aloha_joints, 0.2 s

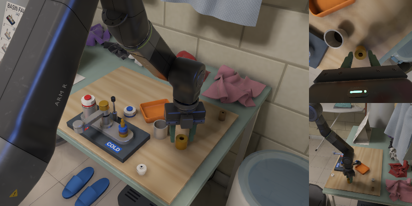R joints -9 55 82 1 43 -38, 598 23 50, 0 0 -100, 73 -69 0, 47. Torso joints 484. Base. Camera 119 -284 619, 59 52 -61, 66 -75 1
[-0.159, 0.963, 1.426, 0.009, 0.753, -0.660, 0.43, 0.484, 0.000, 0.000, 0.000]

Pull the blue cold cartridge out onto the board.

[-0.175, 0.890, 1.442, 0.007, 0.809, -0.570, 0.39, 0.484, 0.000, 0.000, 0.000]
